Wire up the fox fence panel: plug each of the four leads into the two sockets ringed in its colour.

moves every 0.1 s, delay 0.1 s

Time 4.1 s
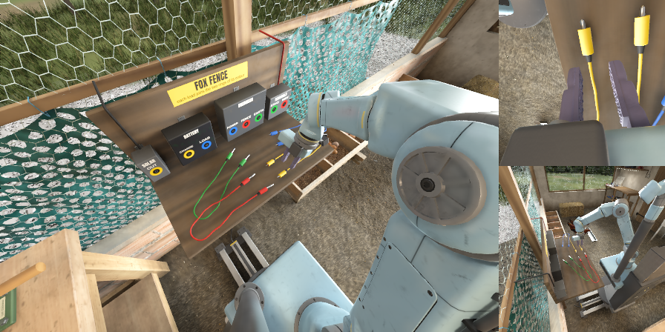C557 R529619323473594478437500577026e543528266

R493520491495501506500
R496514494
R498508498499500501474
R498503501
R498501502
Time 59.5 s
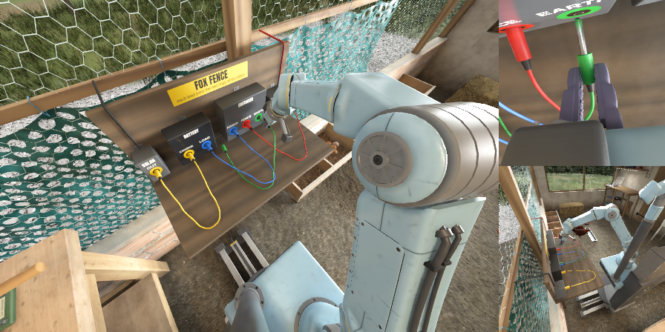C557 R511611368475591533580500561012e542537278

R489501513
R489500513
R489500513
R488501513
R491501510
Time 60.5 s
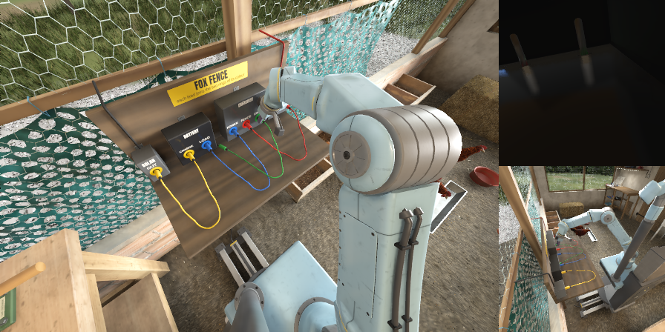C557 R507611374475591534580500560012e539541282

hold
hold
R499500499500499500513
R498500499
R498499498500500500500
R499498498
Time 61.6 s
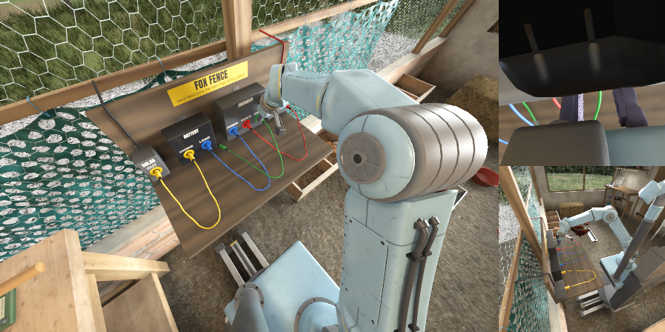C557 R506606368476592532580500560025e538536276

R478500460493501494496
R475503457492501494500
R475503456491502494500
R476504458491501494500
R477506462492501494497
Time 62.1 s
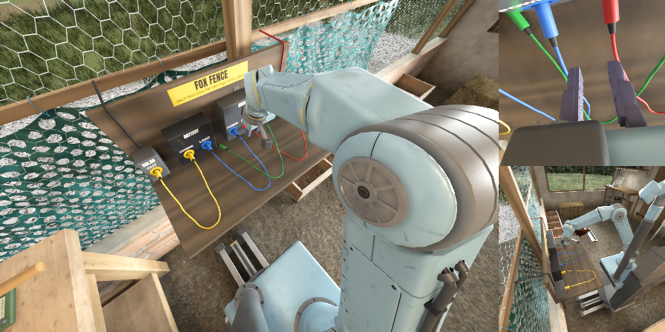C557 R494606346486597519581500558021e529530265

R482506471494501496500
R489504481496500497500
R496502491
hold
hold
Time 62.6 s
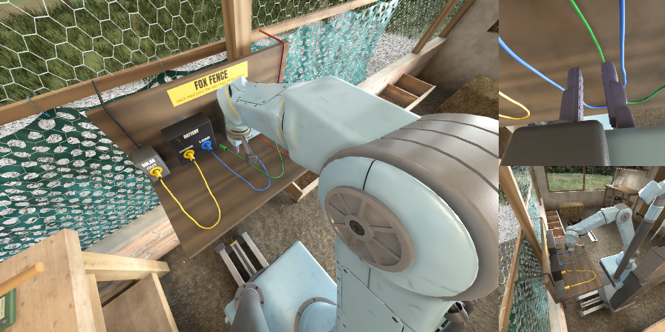C557 R487608335493599512582499558019e526529262

hold
R496505507
R492511513500501501500
R490521515
R492528512
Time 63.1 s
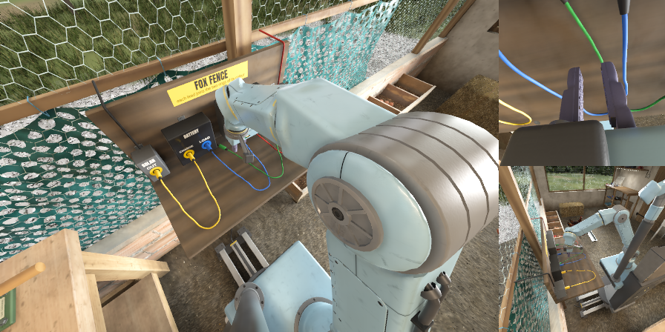C557 R485613339492599511582500557019e524533267

R495531508
R498528503
R500520500
R501512500500500500481
R502504501
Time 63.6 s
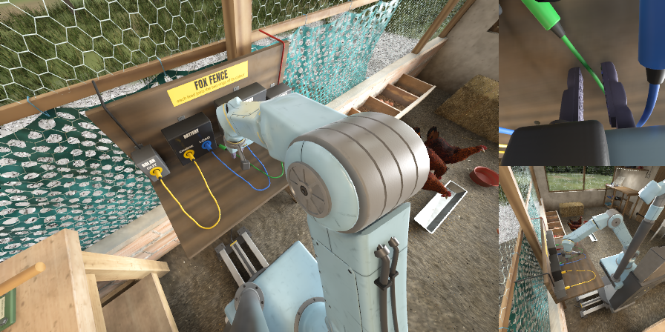C557 R483625341492599511582500557019e521538273

R503501502
R502501501
hold
hold
hold
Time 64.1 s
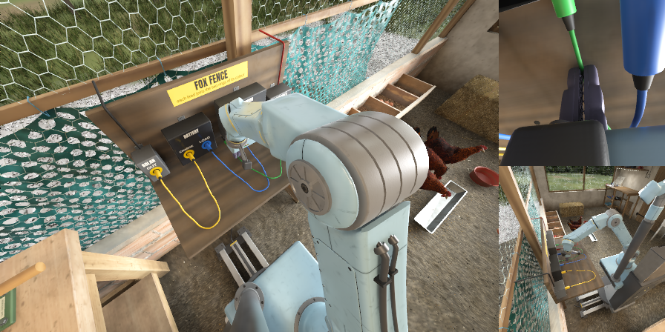C557 R485625342492599512582500557002e522538273

hold
R499500497
R501499494
R504498487e500492490
R508497482
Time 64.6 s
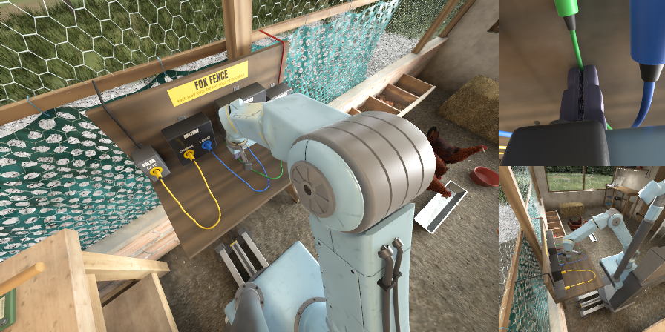C557 R485625339492599511582500557002e522536271

R507498482
R505499491
hold
R500500500
R500500499
R502500497
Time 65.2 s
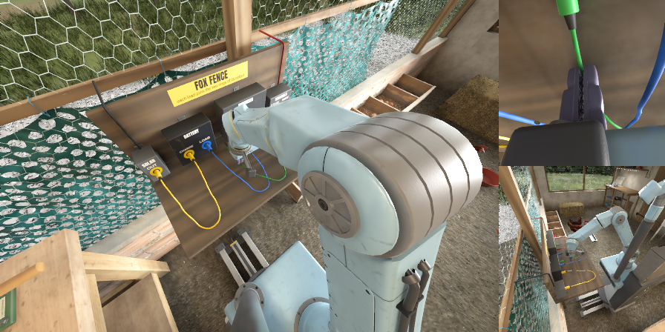C557 R487625335492599511582500557002e523533267

R503500493
R506500487
R508500482
R509499480
R508500481
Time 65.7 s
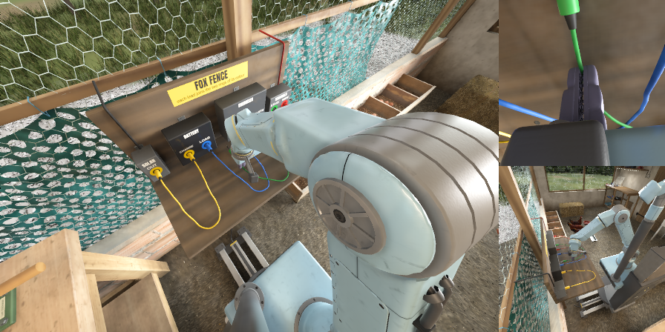C557 R490625328492599512582500557002e526529262

R506500486
R504500492
R502500496
hold
hold
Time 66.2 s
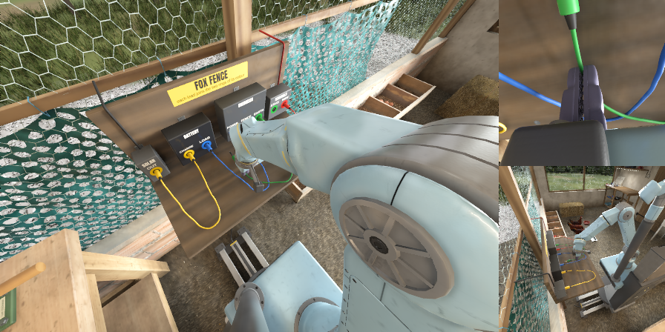C557 R493625323492599511582500557002e527527259

R499500501500499500522
hold
R500500500
hold
hold
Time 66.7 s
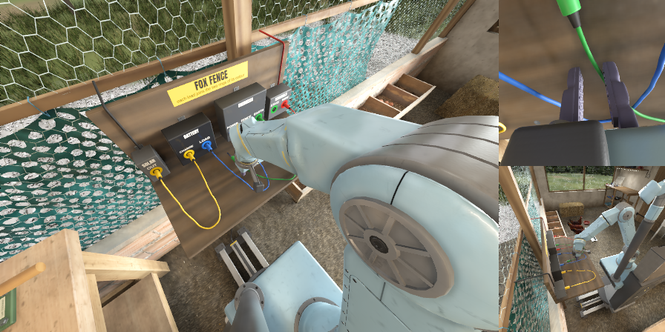C557 R493625323492599511582500558024e527527260

R500496500
R499489500
R497478501
R496467503501500500500
R493465508503500501500
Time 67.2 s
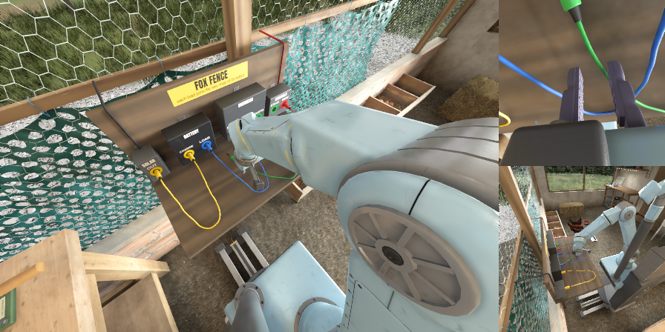C557 R492618323492599512582500558024e529525256

R489471514504499503500
R488483515504499503500
R490495514503499503500
R493500509502499502500
hold
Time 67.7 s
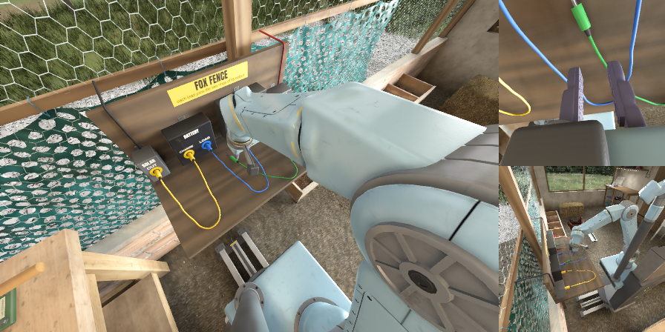C557 R487608330487598517581500559024e529526257

hold
hold
R500501500
R501505500502497502500
R502510500504494503500
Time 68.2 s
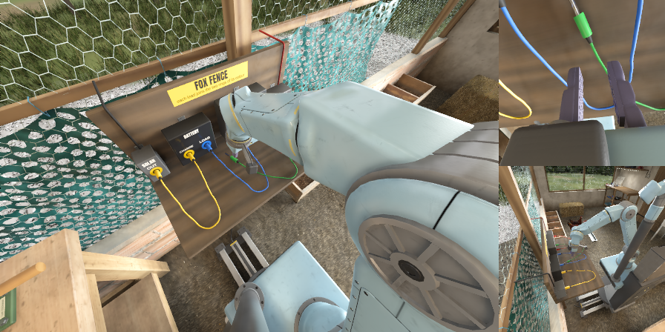C557 R487609330485597519580500561024e529526257

R503516499506490505500
R503520499508488507500
R502521501508488508500
R498520503507489507500
R490520509504493505500
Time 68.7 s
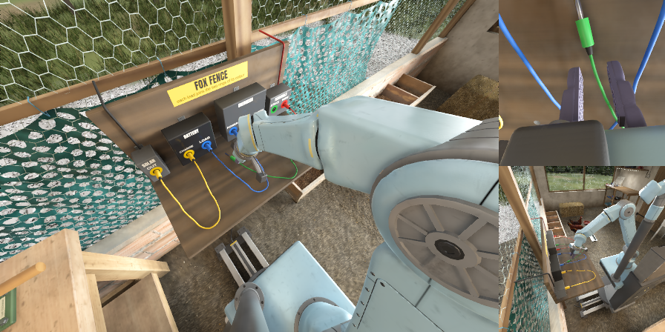C557 R487619331470592527565500576024e536526260

R484518513502497502500
R485514511
R492508506500500500476
R499503503
R501501503
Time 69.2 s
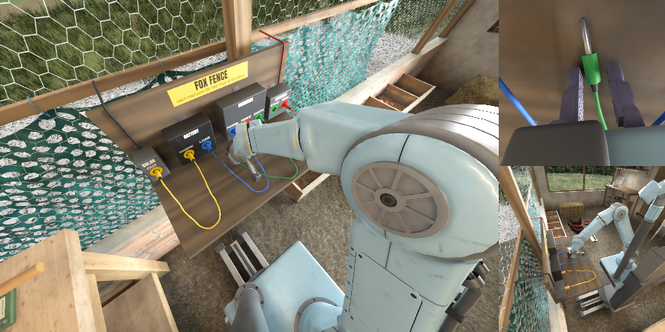C557 R482625335467591527563500577015e533531267

hold
hold
hold
R502493501e499497495
R504484503
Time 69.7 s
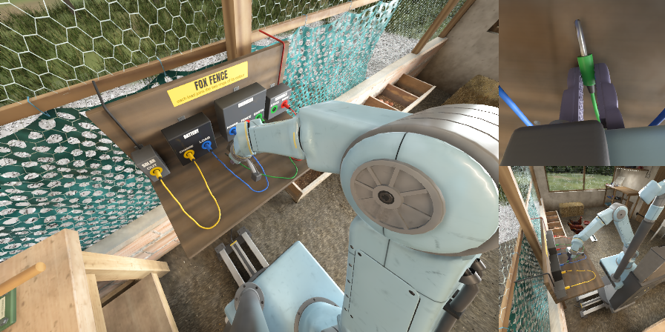C557 R482624336467591527563500577012e533530267

R506470505
R509459508
R513454510500502500500
R518454513500503500500
R524459518500504500500
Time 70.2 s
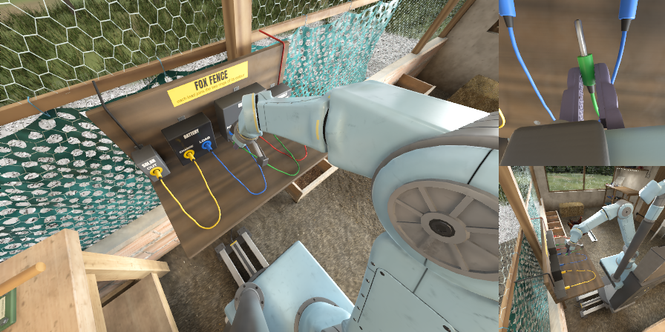C557 R488603340468591528565500576012e537526260

R529465522500504500500
R534473526500505500500
R537480528500505500500
R539489531500504500500
R540498532500504500500
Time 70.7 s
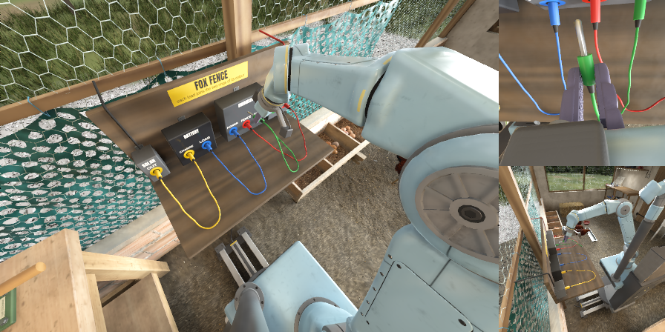C557 R507590355471591530571500570012e543527263

R539507532500504500500
R538515531500505500500
R535524529500505500500e509516523
R530530525500504500500e508517523
R521535522501504500500e507517522
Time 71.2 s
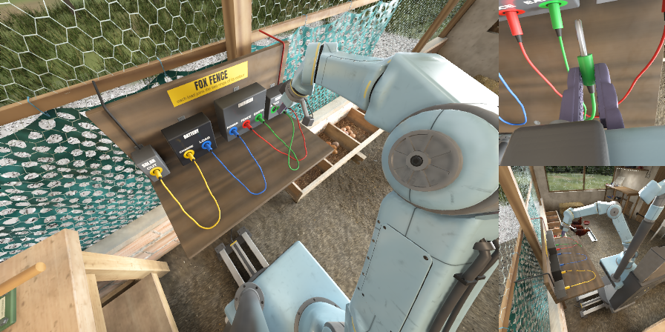C557 R526599371473591532577500564012e549535276

R514536520501504500500e504517521
R506529515500503500500
R500518510
R499507504
hold
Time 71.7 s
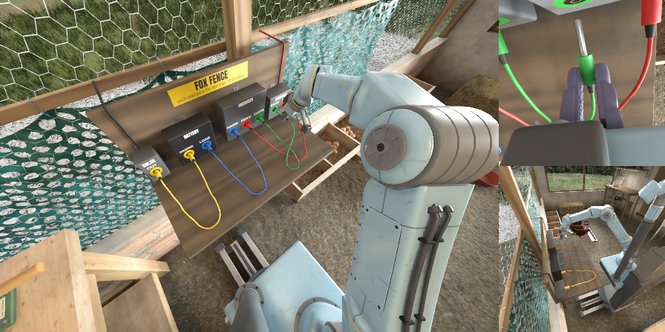C557 R529612378474591533579500561012e550542284

R500500500
hold
R499500501
R498499502
R496498504
R496499505
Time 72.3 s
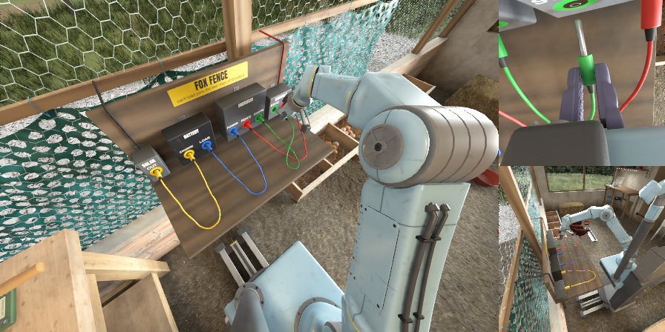C557 R529612379474591534579500561012e550543285

R496500506
R494500509
R491500511
R489500513
R489500513
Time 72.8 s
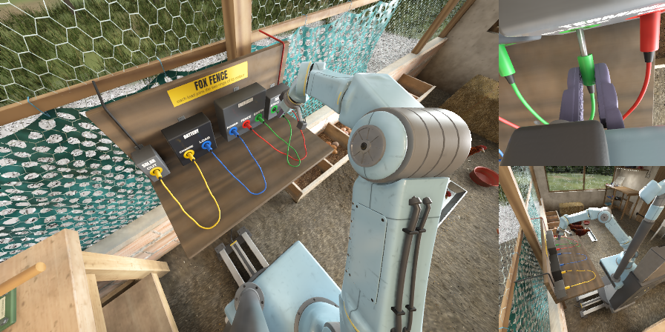C557 R526611383475591533579500561012e547547289

R489500514
R488500516
R491500512
hold
R497500504
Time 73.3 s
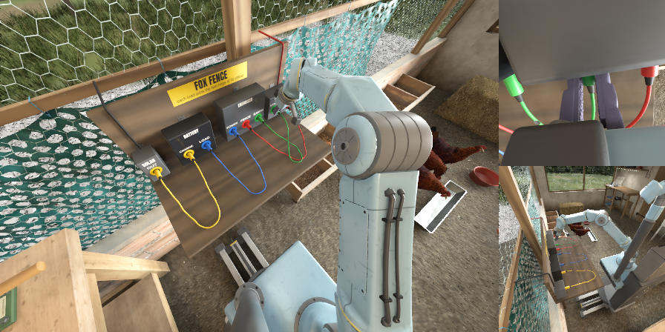C557 R522612387475591532580501560012e545551293

R500500500
R500500499
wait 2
R500499498
R501499498
hold
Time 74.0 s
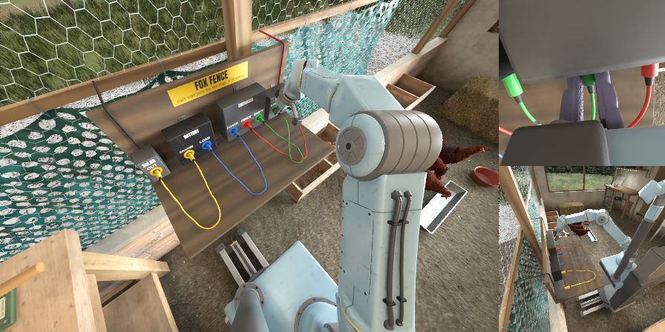C557 R523612386474591534580500561012e546549290

R501499497500500500500
hold
hold
R500499498499500500512
R499499499
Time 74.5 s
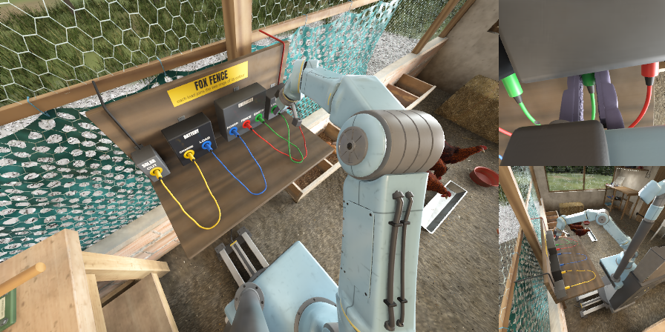C557 R523612386475591534580500560015e546549290

R499498499
R499498499
R500493497
R503487495
R508478490
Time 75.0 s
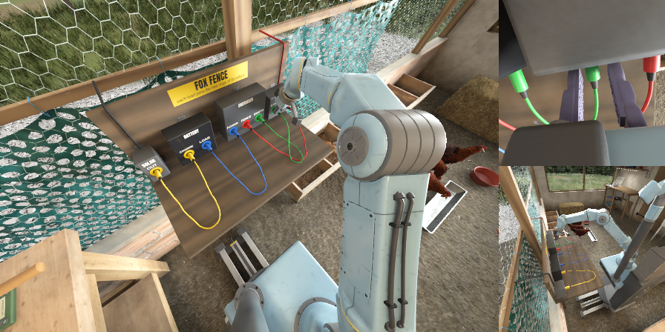C557 R523609385475591534580500560025e546548290

R513472484500500500508
R516469478
R519470475500500500524
R521471474
R520472473500499500525
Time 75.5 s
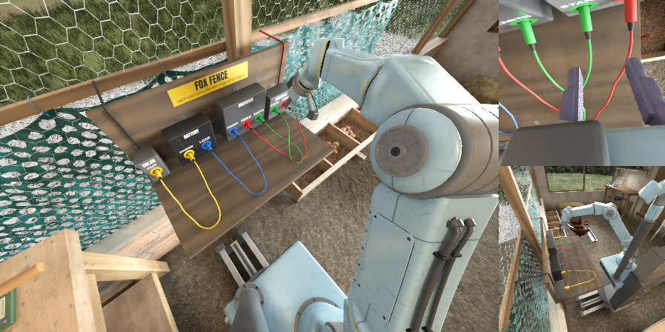C557 R531594374475591534580500560047e550538279

R519473474
R519475476500500500517
R514482482
R509488488
R504494495
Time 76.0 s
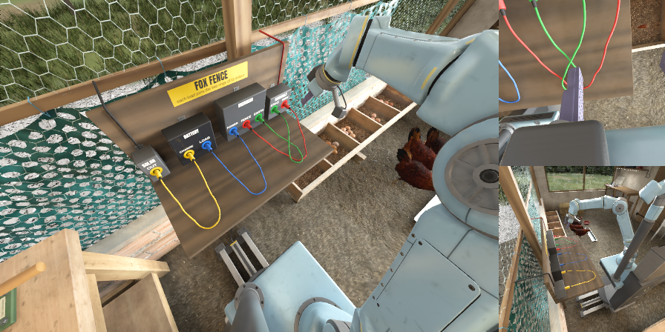C557 R540581362475590534580499561072e554528264

hold
hold
hold
hold
hold
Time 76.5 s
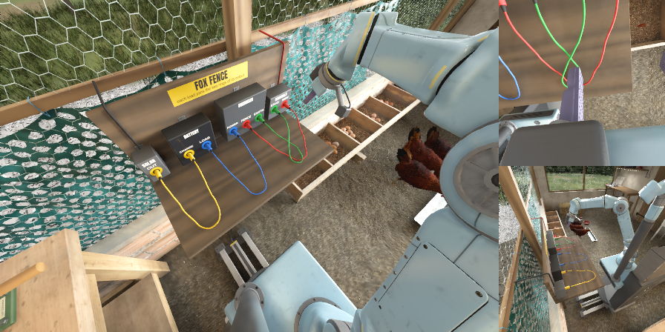C557 R541581361475591534580499561072e555527264

hold
hold
hold
hold
hold
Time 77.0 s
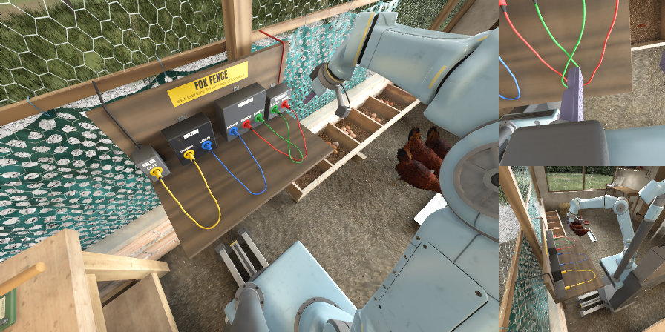C557 R541581362475591534580500561072e555527264

done
